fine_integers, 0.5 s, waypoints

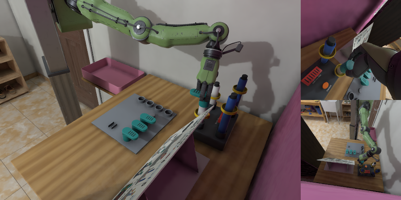R 338 -744 235, 7 7 -100, -82 -57 -9, 34, tips 14 22 124, 23 71 125, 6 72 125, -10 43 56. Base. Camera -148 -1140 662, 40 68 -61, 86 -51 0
33768,-74379,23487,-27046,14133,-426,3417,1374,2212,12431,2343,7074,12547,611,7185,12524,-990,4316,5597,0,0,0

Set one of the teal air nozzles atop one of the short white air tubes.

33758,-74457,22653,-27010,14097,-576,1960,1553,3181,12235,2347,6527,12439,573,6605,12351,-987,4227,5592,2,0,-1
